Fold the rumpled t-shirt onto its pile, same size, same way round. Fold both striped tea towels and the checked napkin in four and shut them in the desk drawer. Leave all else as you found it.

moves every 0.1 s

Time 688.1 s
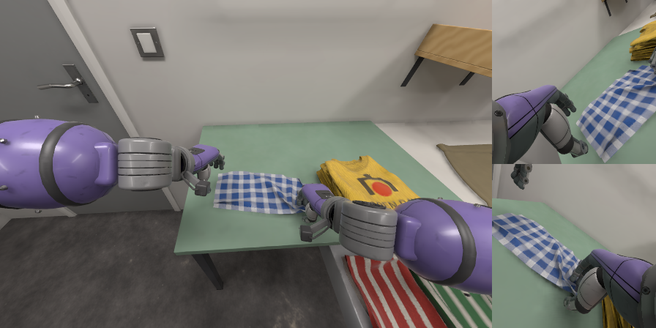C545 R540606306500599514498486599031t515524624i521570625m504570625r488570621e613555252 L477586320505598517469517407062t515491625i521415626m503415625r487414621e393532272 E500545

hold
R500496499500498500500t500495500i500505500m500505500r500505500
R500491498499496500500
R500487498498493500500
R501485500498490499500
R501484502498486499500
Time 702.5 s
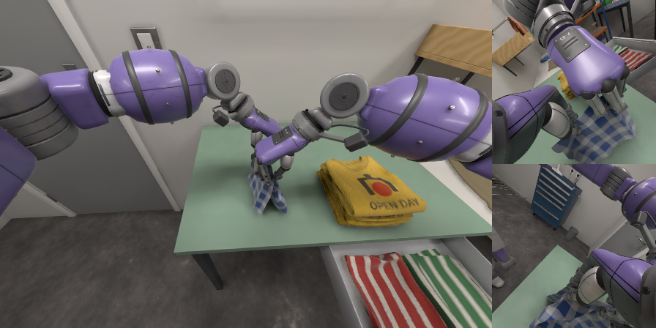C545 R513576310500600500400500492000t513535625i521549625m506550625r487549623e599538277 L512577332500600500400500493000t514463625i521450626m502450626r487453622e426524293 E500545

R501477497500498500500 L499477498500498501500
R501478497500497500500 L499477499500498500500
R501482498 L499481499500498500500
R501487499 L499487500500498500500
R500493499 L500492500
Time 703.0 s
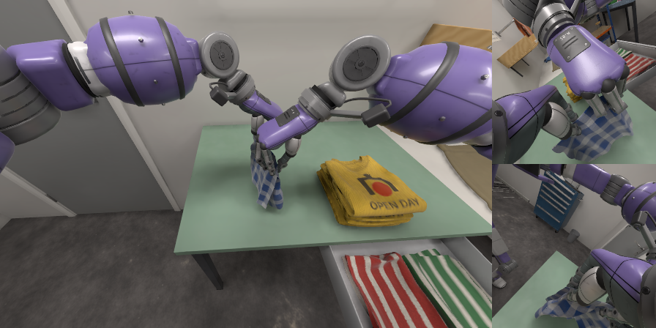C545 R514566309500600500401500489000t513535625i521549625m506550625r487549623e599534277 L511567331500600500401500489000t514463625i521450626m502450626r487453622e425519292 E500545

hold
hold
hold
hold
hold
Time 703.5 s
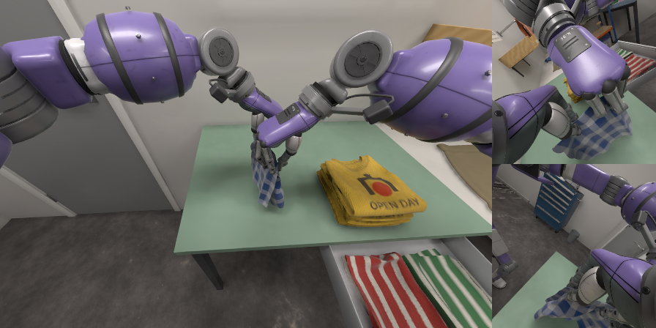C545 R514565309500600500401500489000t513535625i521549625m506550625r487549623e599534277 L511566331500600500401500489000t514463625i521450626m502450626r487453622e425518292 E500545

hold
hold
hold
hold
hold
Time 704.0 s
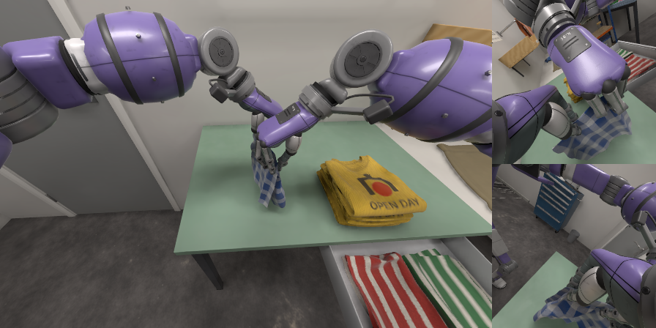C545 R514565309500600500401500489000t513535625i521549625m506550625r487549623e599534277 L511566331500600500401500489000t514463625i521450626m502450626r487453622e425518292 E500545

hold
hold
hold
hold
hold
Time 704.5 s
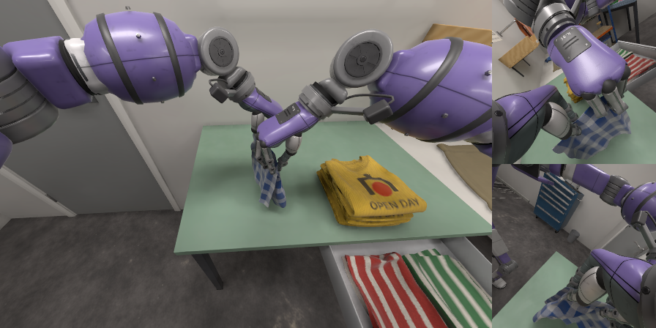C545 R514565309500600500401500489000t513535625i521549625m506550625r487549623e599534277 L511566331500600500401500489000t514463625i521450626m502450626r487453622e425518292 E500545

hold
hold
hold
hold
R501501499500498500500 L499500500500499500500
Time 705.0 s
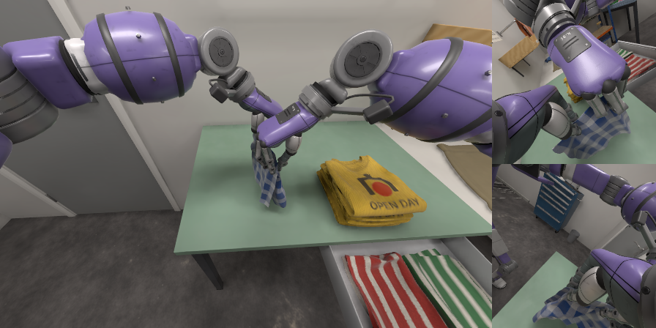C545 R514565309500600500401500489000t513535625i521549625m506550625r487549623e599534277 L511566331500600500401500489000t514462625i521450626m502450626r487453622e425518292 E500545

R503500495500493500500 L497500495500493500500
R505500491500488500500 L496500490500488500500
R504500492500491500500 L496500491500491500500
hold
hold
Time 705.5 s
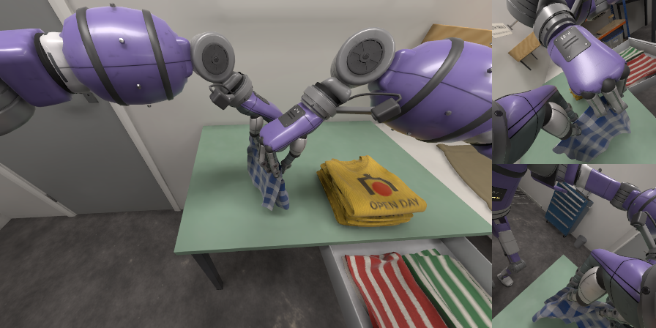C545 R515565306499600500403500477000t513535625i521549625m506550625r487549623e599535278 L510566328500600500403500477000t514462625i521450626m502450626r487453622e421515290 E500545

hold
hold
hold
B495499499
R500501500 B485497496
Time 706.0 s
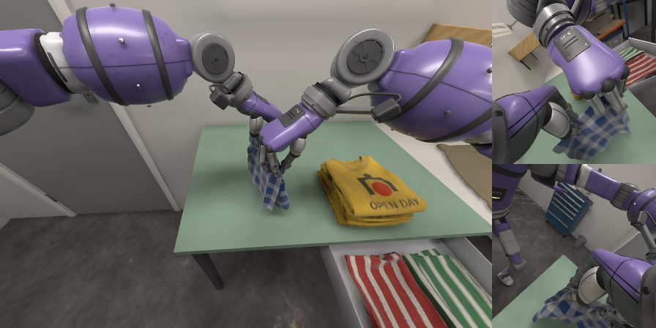C545 R515565306500600500403500477000t513535625i521549625m506550625r487549623e599535277 L510566328500600500403500477000t514462625i521450626m502450626r487453622e421515289 E500545

B471493493
B458490489
B448489487
B441488485
B438487484
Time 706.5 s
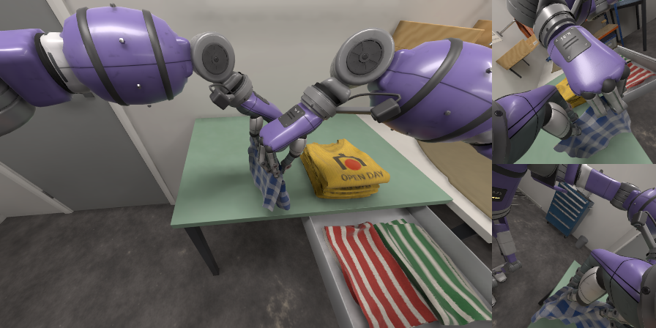C545 R515565306500600500403499477000t513535625i521549625m506550625r487549623e599535277 L510566328500600500403500477000t514462625i521450626m502450626r487453622e421515289 E500545

B440487485
B444487486
B453489488
B463492490
B477495494
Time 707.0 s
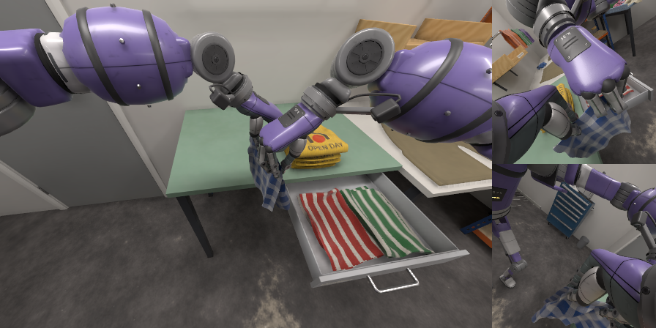C545 R515565306499600500403499477000t513535625i521549625m506550625r487549623e598535278 L510566328500600500403500477000t514462625i521450626m502450626r487453622e421516291 E500545

hold
B500497498
B503493496
B503487494
B503482491
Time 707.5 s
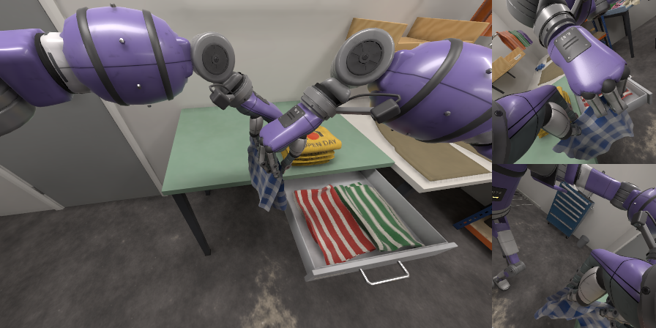C545 R516565306500600500403500477000t513535625i521549625m506550625r487549623e599535277 L510566328500600500403500477000t514462625i521450626m502450626r487453622e421515290 E500545

B503477488
B504472486
B505469485
B506466483
B506464481
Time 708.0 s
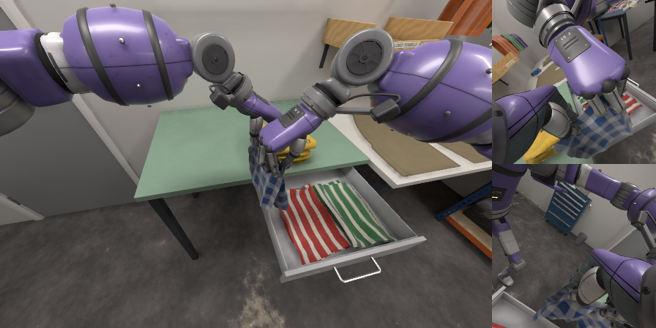C545 R515565306500600500403500477000t512535625i521549625m506550625r487549623e599535277 L510566328500600500403500477000t514462625i521450626m502450626r487453622e421516290 E500545

B506463481
B506463482
B506464482
B506465482
B506466482
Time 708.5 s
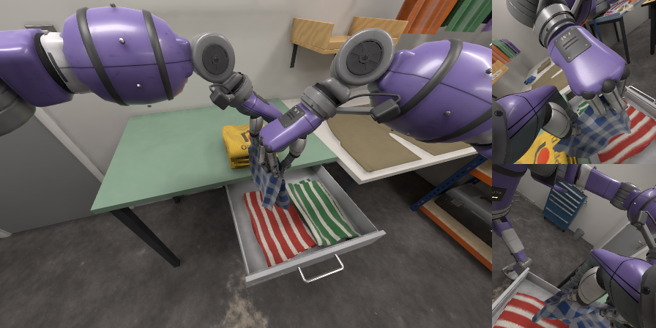C545 R515565306500600500403500477000t512535625i521549625m506550625r487549623e599535277 L510566328500600500403500477000t514462625i521450626m502450626r487453622e421515290 E500545

B505469484
B505472486
B504477489
B503482491
B502487493
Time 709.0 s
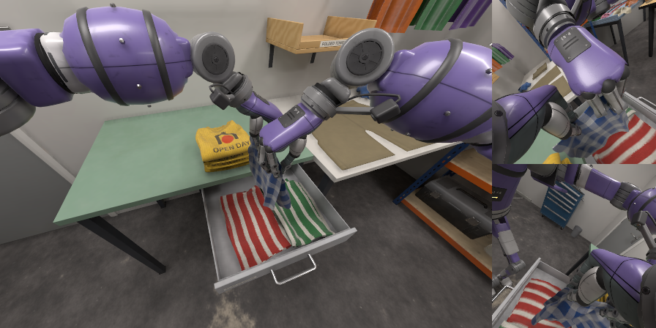C545 R515565306499600500403499477000t512535625i521549625m506550625r487549623e598535277 L510566328500600500403500477000t514462625i521450626m502450626r487453622e421515289 E500545

B502492496
hold
hold
hold
hold
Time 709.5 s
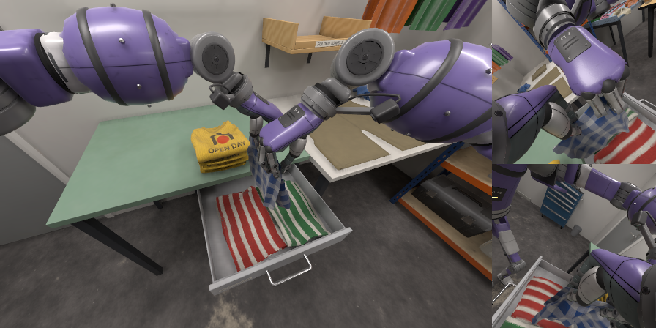C545 R515565306500600500403500477000t512535625i521549625m506550625r487549623e599535277 L510566328500600500403500477000t514462625i521450626m502450626r487453622e421515290 E500545

hold
hold
hold
L500500500
R500500500
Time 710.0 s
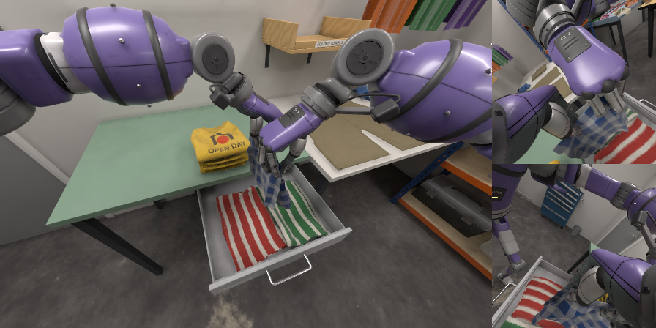C545 R515565306500600500403500477000t512535625i521549625m506550625r487549623e599535277 L510566328500600500403500477000t514462625i521450626m502450626r487453622e421515290 E500545

hold
hold
hold
hold
hold
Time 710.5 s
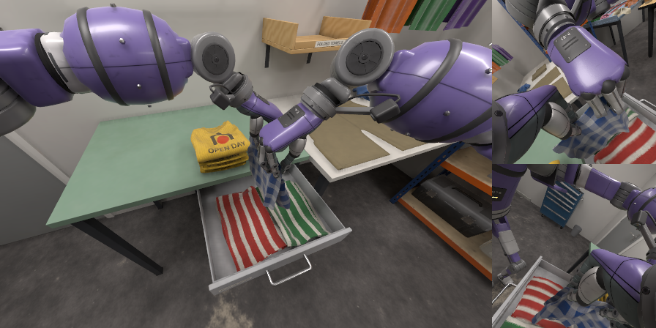C545 R515565306500600500403500477000t512535625i521549625m506550625r487549623e599535277 L510566328500600500403500477000t514462625i521450626m502450626r487453622e421515290 E500545

hold
hold
hold
hold
hold
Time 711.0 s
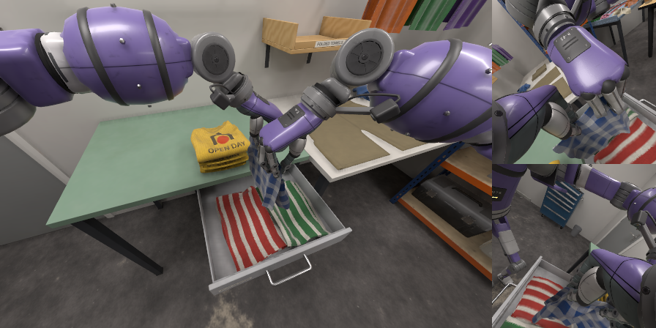C545 R515565306500600500403500477000t512535625i521549625m506550625r487549623e599535277 L510566328500600500403500477000t514462625i521450626m502450626r487453622e421515290 E500545

hold
hold
hold
hold
hold
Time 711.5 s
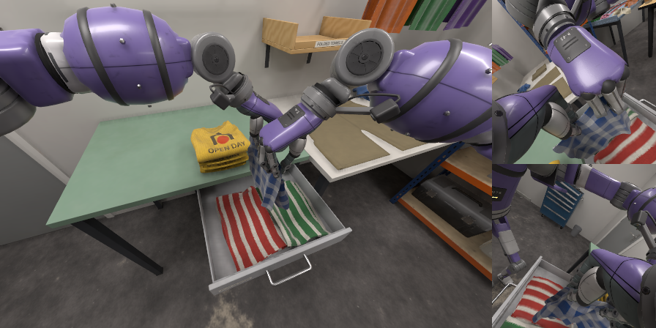C545 R515565306500600500403500477000t512535625i521549625m506550625r487549623e599535277 L510566328500600500403500477000t514462625i521450626m502450626r487453622e421515290 E500545

hold
R504502500 L503502500
R509505500500499499500 L508504501500499499500
R514508500 L513508501
R518511501500499498500 L516511502501499498500
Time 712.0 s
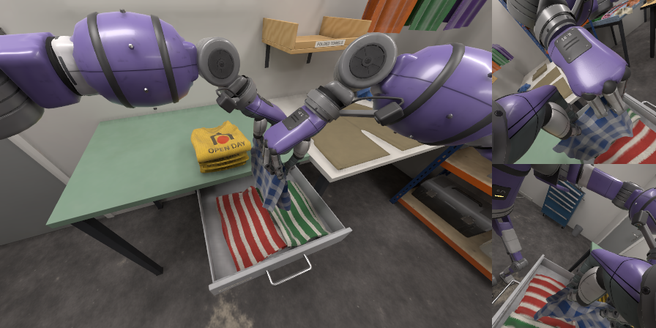C545 R519567306500600500403500476000t512535625i521549625m506550625r487549623e600536276 L513568328501600500403501476000t514462625i521450626m502450626r487453622e423516291 E500545

R519513501501499498500 L517512502501499498500
R518514501501498498500 L516513502501498498500
R517514501500498498500 L515514503501498498500
R517515501500499497500 L515514503501499498500
R516516502500499497500 L514516503501499498500e511506504
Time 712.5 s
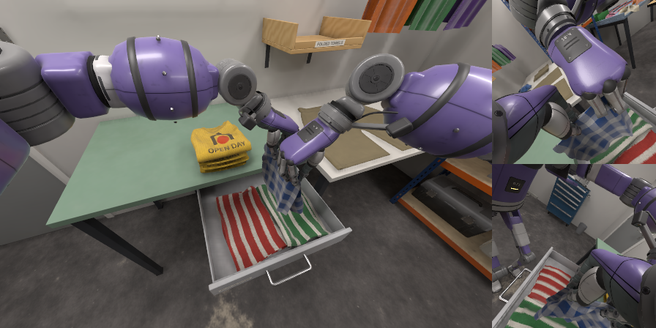C545 R528575307504600501404504473000t512535625i521549625m506550625r487549623e605539271 L522575329504600501404504473000t514462625i521449626m502451626r487453622e429520293 E500545

R515517502501498498500 L513517503501498498500e510504503
R514518502501498498500 L512517504501498497500
R513519502501499497500 L512518503501499497500
R512519502500500496500 L510519503501499497500
R511520502500499497500 L509519503501499497500
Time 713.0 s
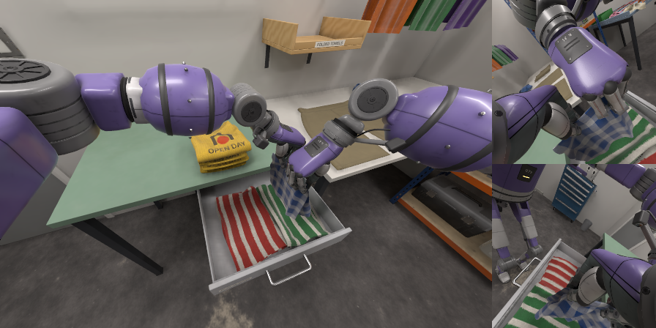C545 R535583308508600503405508471000t512535625i521549625m506550625r487549623e607541268 L528583330508600502405508472000t514462625i521449626m502451626r487453622e434525295 E500545

R510520502501499497500 L508520503501499497500
R509521502501500497500 L507521503501499497500
R506517502501500497500 L505517503
R504513501e501501499 L503513502501500498500
R502507500e501498500 L501506502
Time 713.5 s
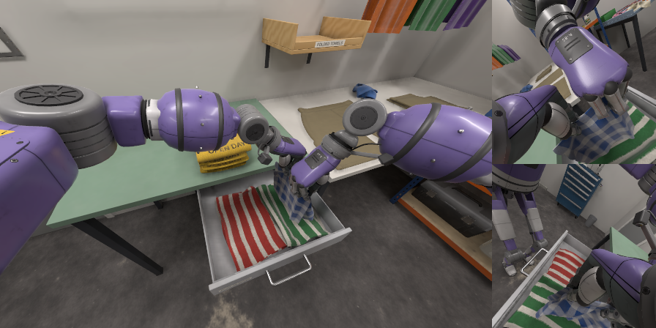C545 R539593310513599504406513470000t512535625i521549625m506550625r487549623e607544267 L533593331512599503405513470000t514462625i521449626m502451626r487453622e437532296 E500545

L499502501e500498500
hold
hold
hold
hold
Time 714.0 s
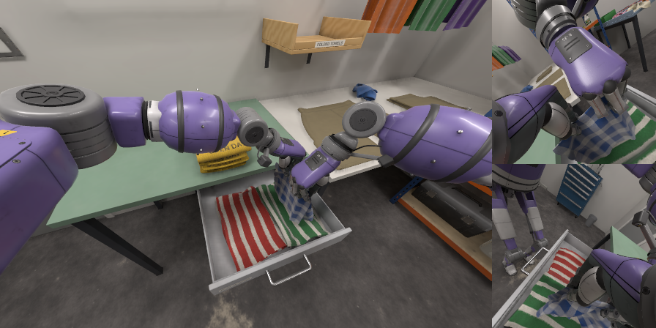C545 R540594310513599504406514470000t512535625i521549625m506550625r487549623e607543267 L533594331514599504406514470000t514462625i521449626m502451626r487453622e437532296 E500545

hold
hold
hold
hold
hold
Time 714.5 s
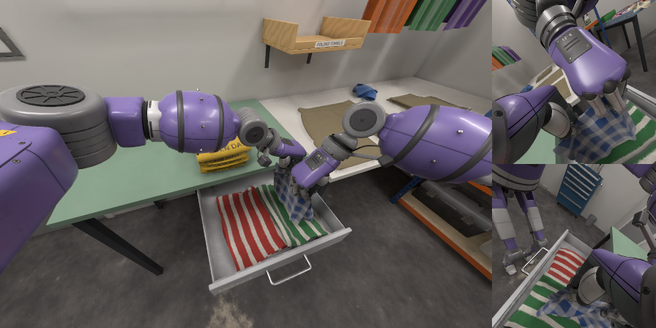C545 R540594310513599504406514470000t512535625i521549625m506550625r487549623e607543267 L533594331514599504406514470000t514462625i521449626m502451626r487453622e437532296 E500545

hold
R497502499500500499500 L496502500
R493506498501500498500 L493506499501500498500
R489509496501500496500 L488510497501499497500
R486511494501500496500 L485511496501500496500
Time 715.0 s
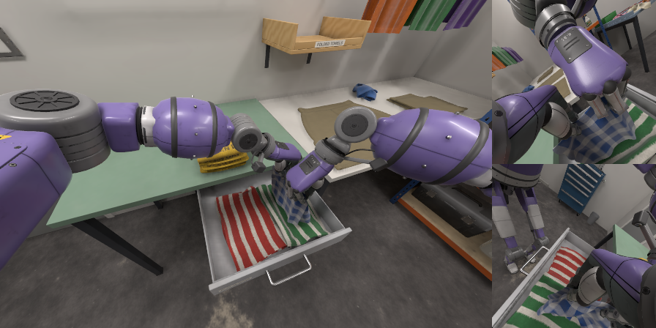C545 R537597309517598505406518470000t512535625i521549625m506550625r487549623e606544269 L530597330516599505406517470000t514462625i521449626m502451626r487453622e434533295 E500545

R483511494501500496500 L482510495502500496500
R482509493501500496500 L481509495502500496500
R482507493501500496500 L481507494501500496500
R482506493501501497500 L481506494501500497500
R482505493501501498500 L481505494501500498500
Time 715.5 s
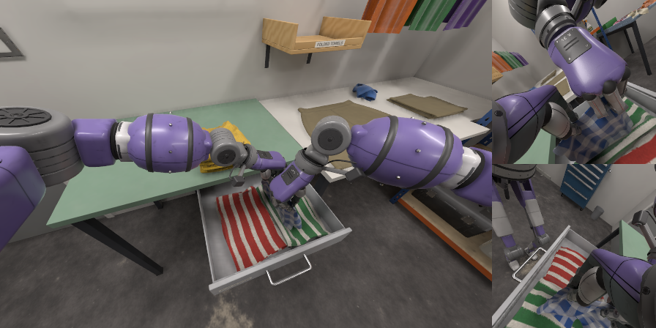C545 R528601306523597507407524471000t512535625i521549625m506550625r487549623e601546273 L521601327523597508408524471000t514462625i521449626m502451626r487453622e423537292 E500545

R481505492501500498500 L480505494501500498500
R481506492501500497500 L480506494500500498500e480502491
R481507493 L481506495500500498500e481501491
R482507493500500499500 L482507495501500498500e483503491
R482508493500500499500 L482508495
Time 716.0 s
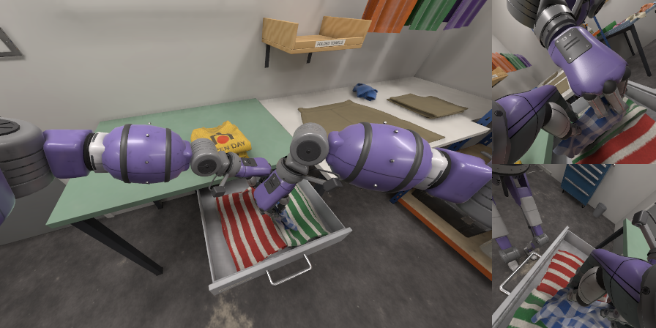C545 R519604302526596508408528471000t512535625i521549625m506550625r487549623e595549278 L512604324527596509409528471000t514462625i521449626m502451626r487453622e413539287 E500545

R482510493 L482510494
R483511493 L482510495
R484511493 L483511495500500499500
R484511494500500499500 L483511495
R485512494e487504507 L483512495
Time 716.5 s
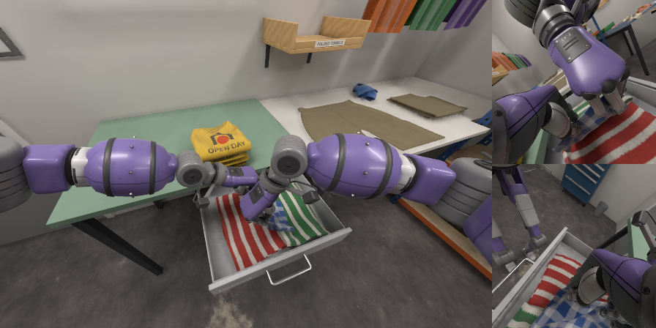C545 R510610299528596508409529470000t512535625i521549625m506550625r487549623e588552282 L503610321528596509409529471000t514462625i521449626m502451626r487453622e407542282 E500545

R484513494 L484512496
R485512494 L485512496
R485513493 L485512495
R486513494500500501500 L485512495500500501500
R486513494500501502500 L485513496
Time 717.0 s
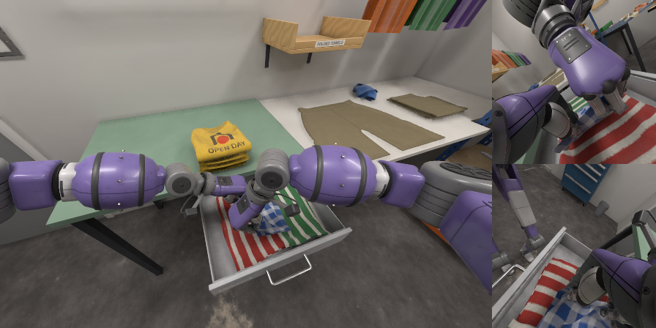C545 R503617297527596509409529471000t512535625i521549625m506550625r487549623e582556284 L496617318527596508409528471000t514462625i521449626m502451626r487453622e401546278 E500545

R486514494 L486514496500500501500
R487514495500500501500 L486514497500500501500
R487515495 L486514497500500501500
R488515495500500501500 L487514497500500501500
R490512495 L490511498500500501500
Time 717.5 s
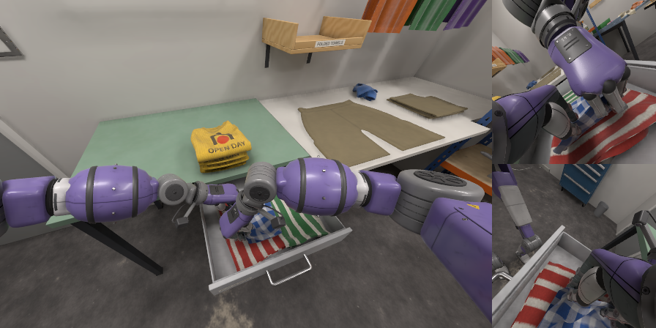C545 R497623294526596508408527471000t512535625i521549625m506550625r487549623e577561284 L490623316526596508408527471000t514462625i521449626m502451626r487453622e398551273 E500545

R492509496499500501500 L492508498
L495504500500500501500
hold
hold
L499499501
hold
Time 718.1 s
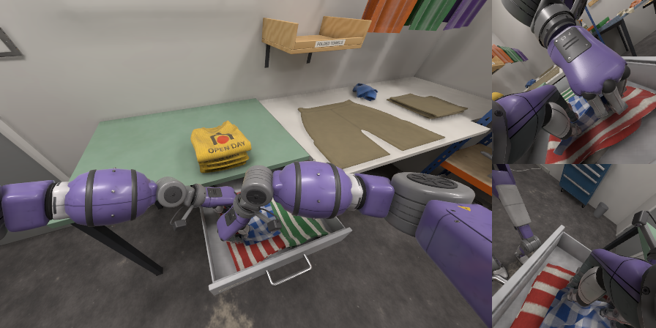C545 R495626294525597508408526470000t512535625i521549625m506550625r487549623e575563284 L488626315525597507408526471000t514462625i521449626m502451626r487453622e397552272 E500545

Le500496502
R498500499500501501500 L498499501500500501500
R496500498500501502500 L496499500
R495500497499500502500 L495499499500500502500
R495500497499500502500 L494499499499500502500
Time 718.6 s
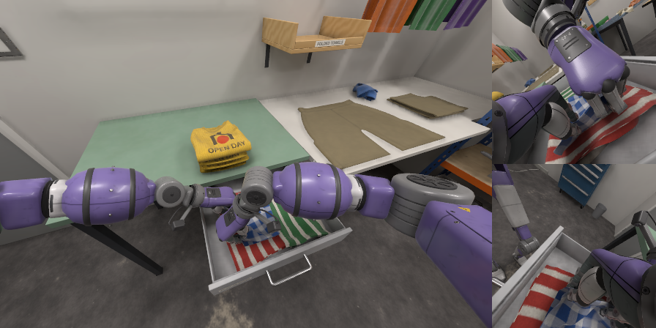C545 R494626293523597508408525471000t512535625i521549625m506550625r487549623e575563284 L487626315524597507408525471000t514462625i521449626m502451626r487453622e397550272 E500545

hold
L498499501500500501500
hold
hold
hold
